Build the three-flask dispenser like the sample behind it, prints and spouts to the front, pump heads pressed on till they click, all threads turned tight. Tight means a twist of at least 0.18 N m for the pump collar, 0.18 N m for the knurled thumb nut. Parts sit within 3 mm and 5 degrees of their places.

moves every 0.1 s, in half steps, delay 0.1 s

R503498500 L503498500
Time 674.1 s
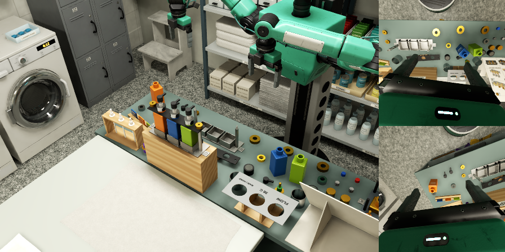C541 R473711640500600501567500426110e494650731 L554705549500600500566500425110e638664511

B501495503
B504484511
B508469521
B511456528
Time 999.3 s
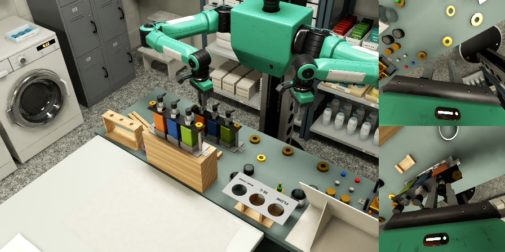C541 R494753577500600499445500583020e438705651 L586737532500600500482500598032e677701540

R501492504
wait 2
R501496504
R500498503500500500512
hold
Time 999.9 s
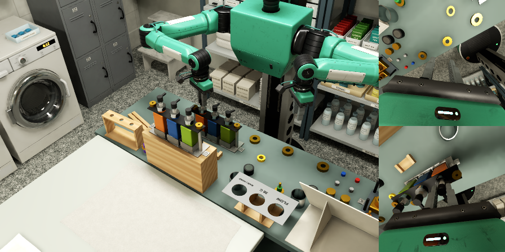C541 R494752577500600500445500583020e438705651 L586737532500600500482500598032e677701540

hold
R500500503
R500498503
R501488504
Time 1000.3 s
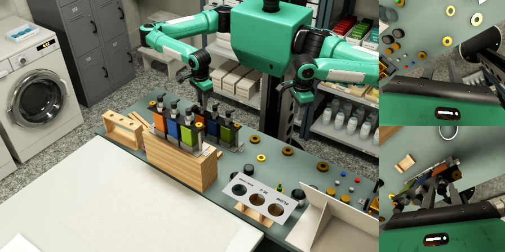C541 R494752577500600500445500583032e438705651 L586737532500600500482500598032e677701540

R499474506
R492454513
R482442527
R461450556
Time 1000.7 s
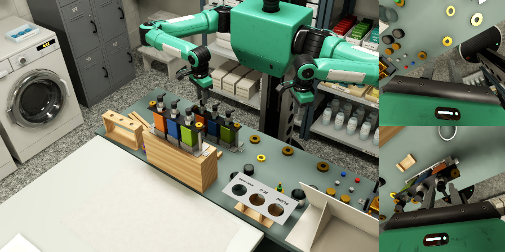C541 R493747578500600500445500583032e438703652 L586737532500600500482500598032e677701540

R441466583
R431478597
R428482599
R429484598
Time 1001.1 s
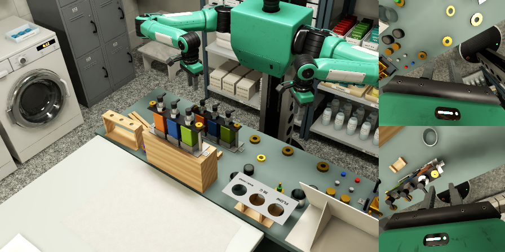C541 R483739592500600499445501583032e431700668 L585737532500600500482500598032e677701540

R429484598
R429482601e486502617
R429484601e493504619
R429484598e501506616
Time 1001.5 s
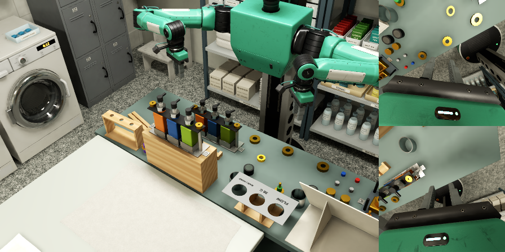C541 R466735616500600499445501583032e425702700 L586737532500600500482500598032e677701540

R431486597501500502500
R435492589
R442500582
R455512565
